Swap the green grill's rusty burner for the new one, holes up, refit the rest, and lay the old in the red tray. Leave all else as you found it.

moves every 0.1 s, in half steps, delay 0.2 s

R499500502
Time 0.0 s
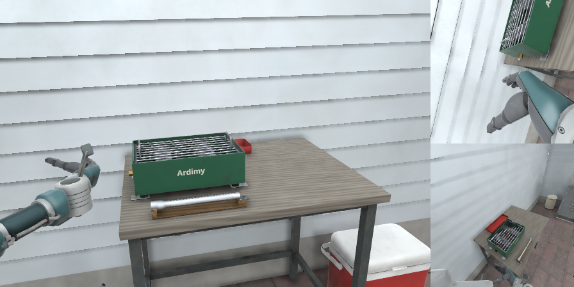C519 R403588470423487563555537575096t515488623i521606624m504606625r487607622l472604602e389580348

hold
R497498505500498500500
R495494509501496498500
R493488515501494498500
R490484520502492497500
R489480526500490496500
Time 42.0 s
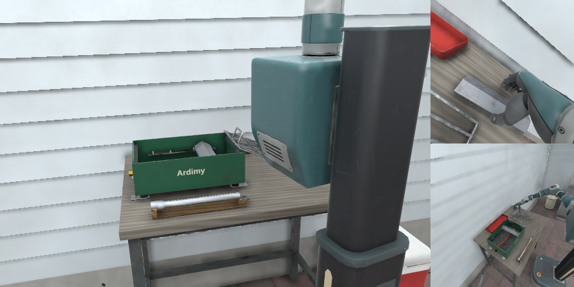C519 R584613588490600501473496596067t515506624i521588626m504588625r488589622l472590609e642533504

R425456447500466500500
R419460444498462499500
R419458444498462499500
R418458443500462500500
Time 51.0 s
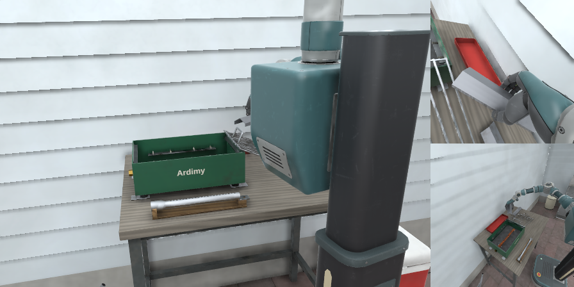C519 R547591587493600494433500574051t515513625i521579626m504579625r487579621l473575609e623527514

R560560567501540498500
R558560566503540499500e471530513
R557560563503538499500e462530517
R549560554501532498500
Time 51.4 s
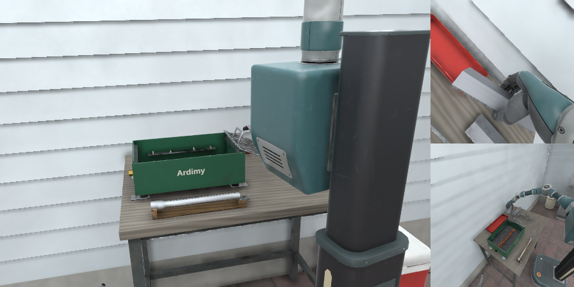C519 R560604602492600496456501590051t515513625i521579626m504579625r487579621l473575609e619533516

R539558543501526498500
R525556525501516498500
R512550512503510499500
R503542502
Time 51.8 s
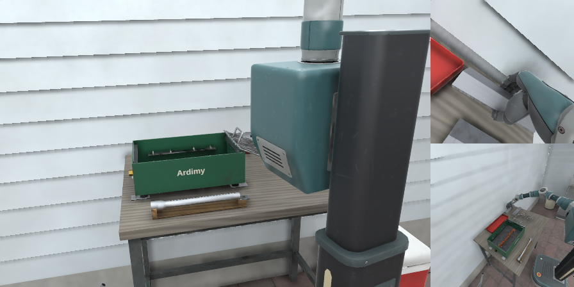C519 R569617611492600497474501597051t515513625i521579626m504579625r487579621l473575609e612540518

R499530497
R500518496
R499510495
hold
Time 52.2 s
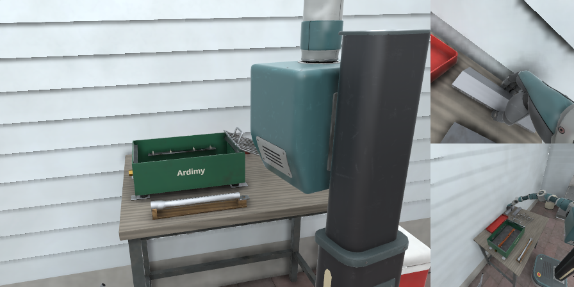C519 R570624612492600498476500597051t515513625i521579626m504579625r487579621l473575609e610545519

hold
R499502495t499516498i499492499m501495500r501498500l500499500
R499498495t500506500i500497500m500498500r500499500
Rt500499500i500501500m500501500r500501500l500501500
Ri500502500m500502500r500502500l500502500
Rt500499500i500503500m500503500r500503500l500503500
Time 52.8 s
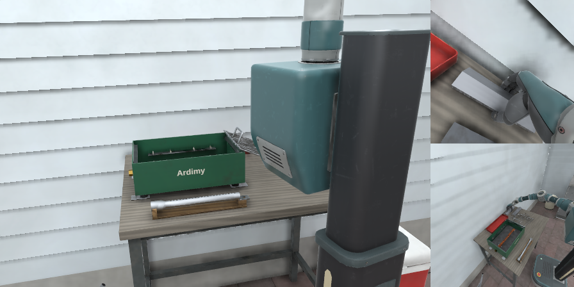C519 R570624612493600499476500597053t515511625i521579626m504579625r488579621l473575609e609546519

Rt500499500i500503500m500504501r500503500l500503500
Rt500496500i500505500m500507501r500505500l500507500
Rt500497500m500507501l500508500
Rt500499500i500502500m500507501r500503500
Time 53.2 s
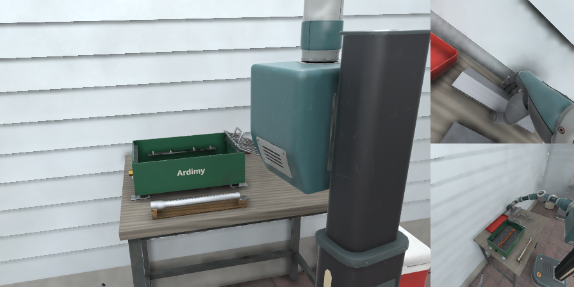C519 R570624612493600498476500597058t515509625i521583626m504581625r488583621l473579609e609545519

Rm500506501l500502500
R499498495t500498500i500503500m500508500r500504500l500503500
R499490495m500508500
R499478497m500507500
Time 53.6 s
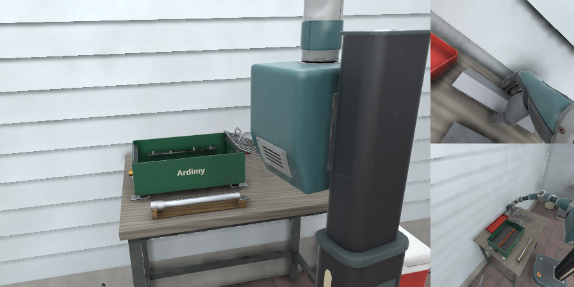C519 R570624612493600498476500597064t515507625i521586626m504587625r488586621l473586609e609545519

R498460496m500501500
R495448492499500502500t500502500i500498500m500497500r500497500l500497500
R485444482500500504500t500507500i500493500m500491500r500491500l500491500e517460499
R474444470501500505500t500511500i500489500m500488500r500488500l500488500
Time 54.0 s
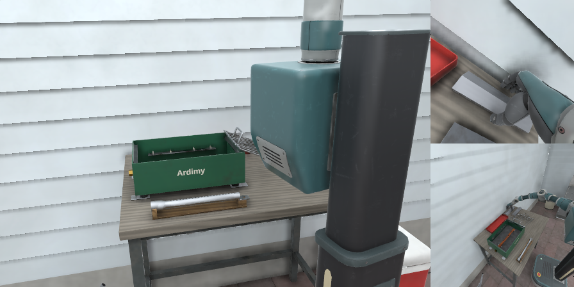C519 R569618612492600498476500597069t515506625i521588626m504592625r488588621l473587609e612541518

R458450453500500507500t500510500i500489500m500488500r500488500l499490500e530462490
R444454442500500512500t500510500m500488500r500495500l499496500e533474488
R433458433502500513500t500502500i500494500m500495500r500495500l500498500
R429460428502500513500t500503500m500495500
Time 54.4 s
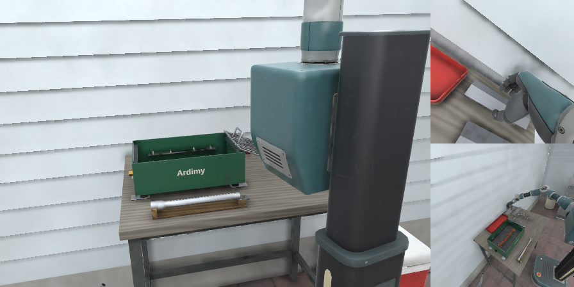C519 R561608604486599498476498597044t515517625i521576626m504578625r488575622l472575609e618533516

R427460427502500513500m500499500e519486493
R427462427500500512500t501509498i500495499m500497499e516494493
R427462427501502510500t500503500i500499500m500499500
R427462427502502508500t500501500i500501500m500498500
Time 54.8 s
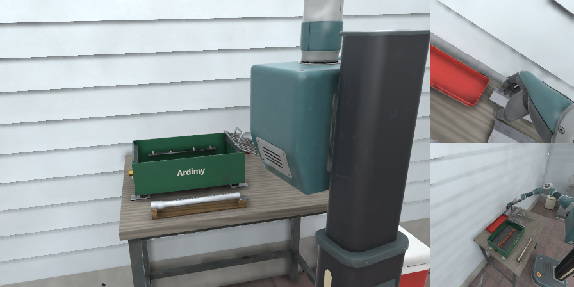C519 R547600590478598500476495597036t515521624i521571625m504574625r488572621l473574609e622528514

R424460428503500507500
R424462428503500507500t500498500
R424462428504502505500t500499500e478482505
R427462427504502505500e470478507
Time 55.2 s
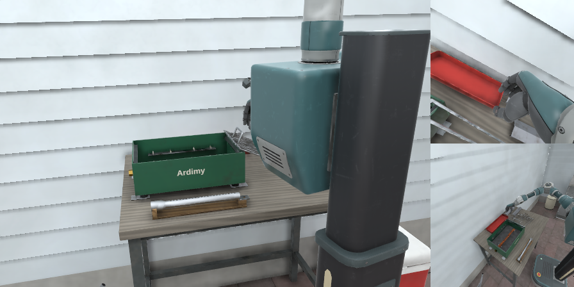C519 R531592576473596502477491597034t515522624i521572625m504572625r488572621l473574609e621526514

R425462426503502502500
R425468426504502500500
R423480427505502499500
R423494427507502497500e435488514
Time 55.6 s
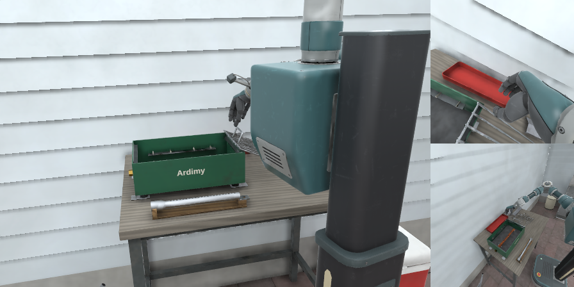C519 R516584562471596506479488597035t515522624i521572625m504572625r488572621l473574609e614522516

R424510425505502496500e423492514
R424520425506502494500e413500512
R425532426506502494500e405510510
R424536428509502494500e398514506
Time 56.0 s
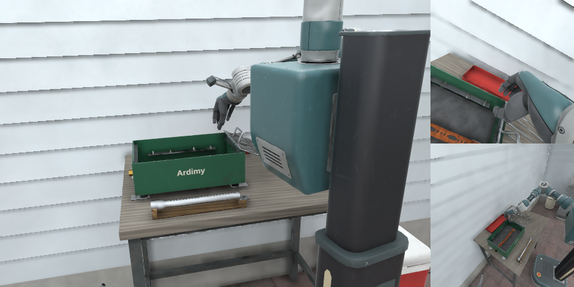C519 R501586548474596510480485597035t515522624i521572625m504572625r488572621l473574609e598520519

R426540429508502491500e392518500
R426540429508502491500e388524492
R431538432508502491500e396522486
R439534439507502493500e402524480
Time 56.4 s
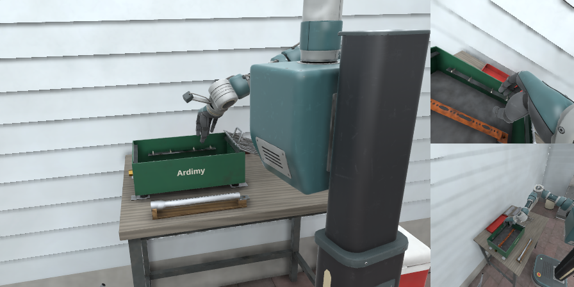C519 R486594534480597515481481596035t515522624i521572625m504572625r488572621l473574609e576523519

R452526452505502491500e421520480
R465518465504502493500e447512484
R483510482
R495504492
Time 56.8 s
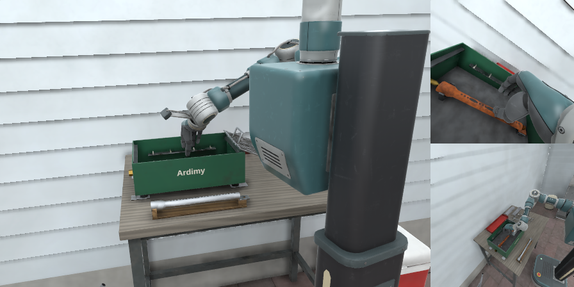C519 R476599524485597520481478596035t515522624i521572625m504572625r488572621l473574609e560527515

hold
hold
R499506497
R499516497
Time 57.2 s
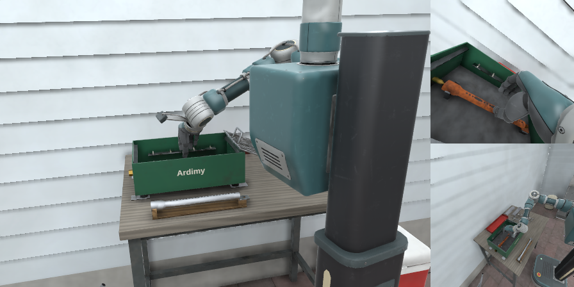C519 R475600524486597520481478596035t515522624i521572625m504572625r488572621l473574609e559527515

R499528497
R498534499
R498540496500502500500
R498540496
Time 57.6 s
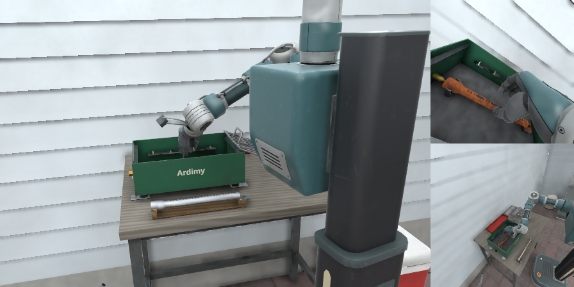C519 R475605524486597520481478596035t515522624i521572625m504572625r488572621l473574609e558531515

R499534497e492518498
R499526497
R499516497
R499510497e504522505
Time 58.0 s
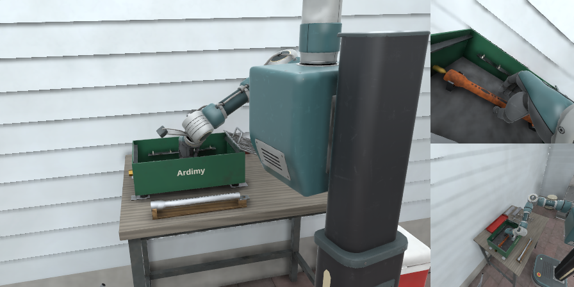C519 R475612523486597520482478596035t515522624i521572625m504572625r488572621l473574609e556535514

R501506498
hold
hold
Rt500503500i500497500m500497500r500497500l500498500
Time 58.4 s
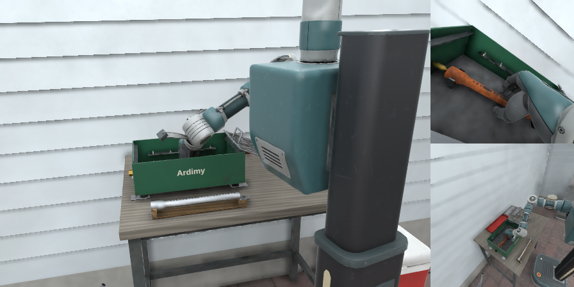C519 R475614523486597520482478596035t515522624i521572625m504572625r488572621l473574609e557538515

Rt500505500i500495500m500495500r500495500l500495500
Rt500505500i500495500
Rt500505500i500494500m500495500r500495500l500495500
Rt500504500i500495500m500495500r500495500l500495500
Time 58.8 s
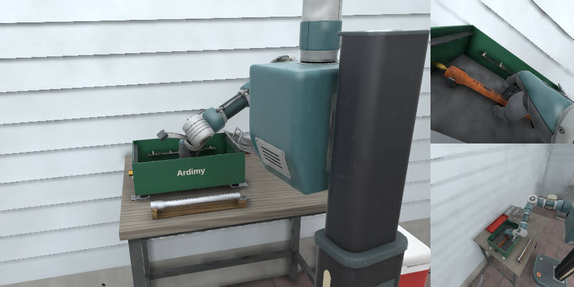C519 R475614523486597520482478596027t515526624i521568626m504567625r488568621l473570609e557538515

Rt500504500i500494500m500495500r500495500l500495500
Rt500504500i500494500m500495500r500495500l500495500
Rt500504500i500499500m500500499r500495500l500495500
Rt500503499i500497499m500499499r500499500l500494500
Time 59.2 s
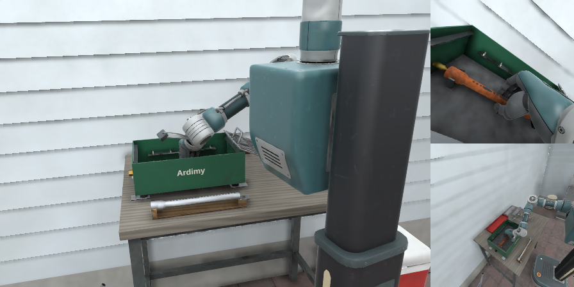C519 R475614524486597520482478596017t515530625i521562626m504563626r488563622l473564609e557538515

Rt501510497i500494498m500497499r500498499
Rt502517494i500489496m500494498r500496499
Rt502519493i499488496m500494498
Ri499488496m500494498r501496499l500499500
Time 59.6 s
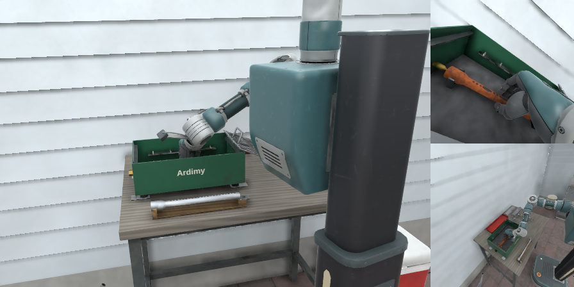C519 R475614524486597520482478596015t515532624i521562626m504562625r487563622l473559609e557538515

Rr501495498
Rl500498499
Rr500496498
hold
R499498497
R499492497r500497499l500501500
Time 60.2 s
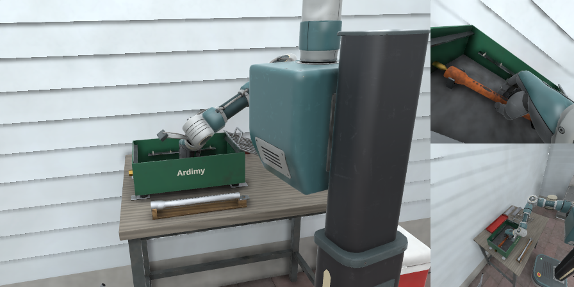C519 R475614524486597520482478596014t515532624i521561625m504562625r487562622l473557609e557538515

R499484497
R499472497
R499462497
R497452498
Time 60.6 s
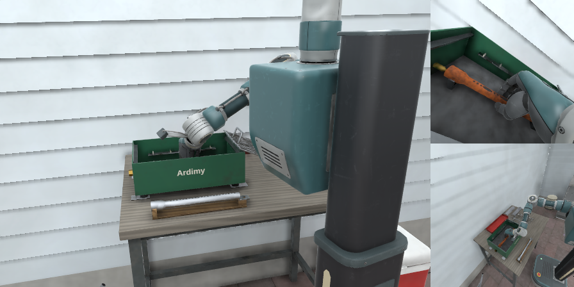C519 R475611523486597520482478596014t515532624i521561625m504562625r487562622l473558609e557536515

R497442498e503466499
R497434498e505458499
R494428499e508456498
R495434497t500518494e508464498
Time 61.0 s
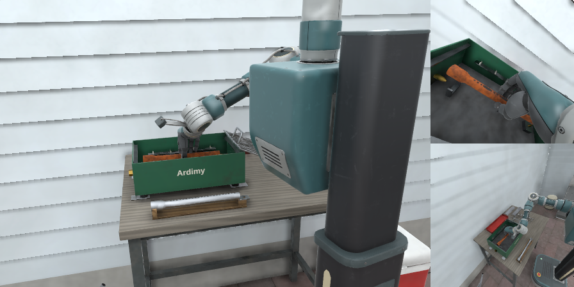C519 R474600523486597520482478596014t516532624i521561626m504561625r487561621l473558609e559530515

R495442497e502472497
R495456497e504478498
R497466498e504482498
R499482497
